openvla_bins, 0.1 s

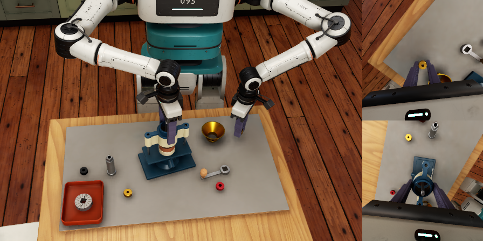R -46 37 1402, -4 66 75, -34 -71 61, 68. L 214 36 1570, -3 66 75, -49 64 -59, 26. Base. Camera 1254, 3 -66 -75

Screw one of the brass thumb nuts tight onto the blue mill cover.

128 133 134 128 128 128 116 128 128 128 128 128 128 1 128 128 128
